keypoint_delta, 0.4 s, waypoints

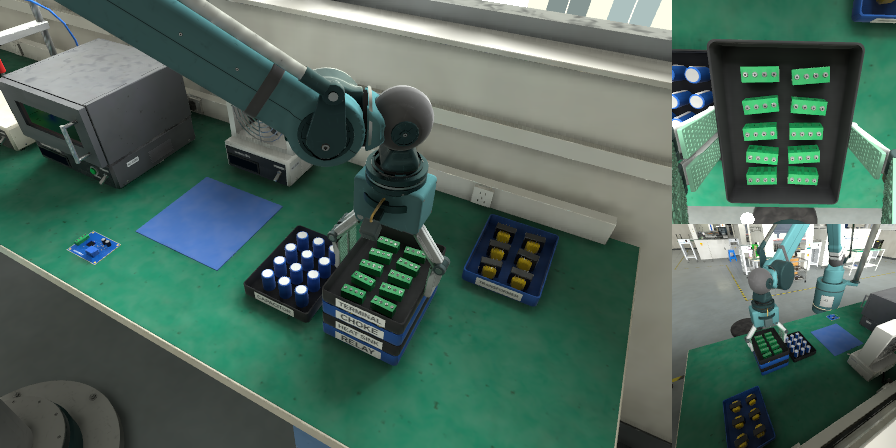R 89 613 552, 1 100 0, 87 -1 -50, 149. Camera 721, 0 67 74, 100 0 0

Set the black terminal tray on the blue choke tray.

R500503500487499507513500493
